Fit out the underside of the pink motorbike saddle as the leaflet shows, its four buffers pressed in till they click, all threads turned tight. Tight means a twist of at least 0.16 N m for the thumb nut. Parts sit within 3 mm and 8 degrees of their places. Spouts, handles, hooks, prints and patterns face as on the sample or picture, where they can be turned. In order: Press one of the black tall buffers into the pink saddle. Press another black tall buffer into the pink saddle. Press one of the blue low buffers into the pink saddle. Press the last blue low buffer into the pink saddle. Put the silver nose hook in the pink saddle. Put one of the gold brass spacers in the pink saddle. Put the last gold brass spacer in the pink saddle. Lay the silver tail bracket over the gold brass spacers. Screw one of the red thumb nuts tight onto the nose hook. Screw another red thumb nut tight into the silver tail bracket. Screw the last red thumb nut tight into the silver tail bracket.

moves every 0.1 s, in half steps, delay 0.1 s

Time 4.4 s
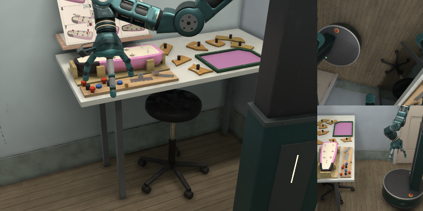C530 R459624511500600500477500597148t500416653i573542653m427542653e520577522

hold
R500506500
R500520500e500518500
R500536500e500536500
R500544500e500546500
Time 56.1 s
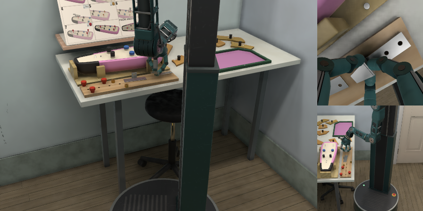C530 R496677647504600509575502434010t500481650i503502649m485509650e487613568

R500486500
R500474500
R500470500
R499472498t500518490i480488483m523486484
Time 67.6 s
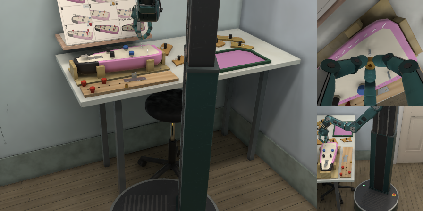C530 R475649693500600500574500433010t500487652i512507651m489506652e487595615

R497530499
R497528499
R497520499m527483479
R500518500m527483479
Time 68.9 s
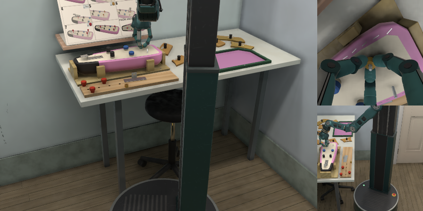C530 R475661693500600500574500433010t500487652i512507651m489506652e486595616

R500502500t500499500i501500500m499500500
Rt500499500
Rt500498500i501500500m498501500
Rt500498500i501501500m498501500
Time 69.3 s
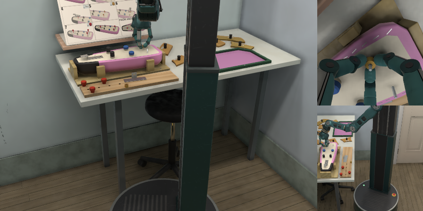C530 R475661693500600500574500433014t500485652i514508652m488507652e486595616

R499498498t500494500i504503500m494504500
R498482492500498500500t500491500i507504500m491505500
R497464486500496500500t500493500i506503500
R493458463500492500500t500497500i503502500m496502500
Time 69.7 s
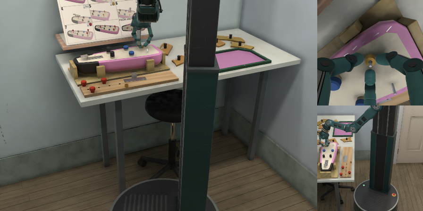C530 R475658692500600500575500433027t500478652i518511652m481511652e486596615

R490460438500486500500m499500500
R485476414500482500500t500501500
R481490402500480500500
R481504398498478501500
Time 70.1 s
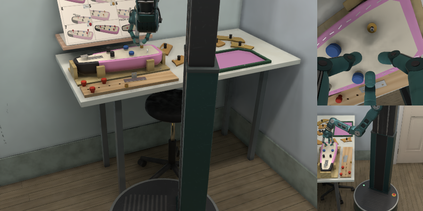C530 R472651678500600501581501442031t500476652i520512652m479512652e486603604

R481512398498478501500
R482520400497478499500
R482524400497478499500
R483526401500478500500
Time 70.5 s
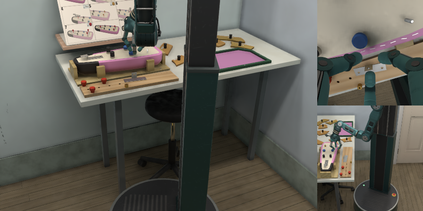C530 R468654656500600500590500456031t500477652i520512652m479512652e485610586

R483528401500478500500
R483532401498480501500
R482534404498480501500
R484536408500480500500
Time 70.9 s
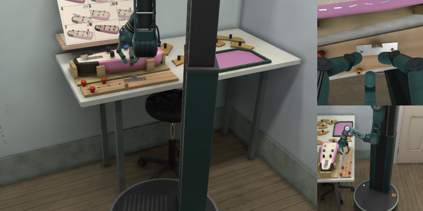C530 R465660634500600501596500471031t500477652i520512652m479512652e485614566

R485536414500482500500
R487530433498486501500
R492522457498490501500
R497512481
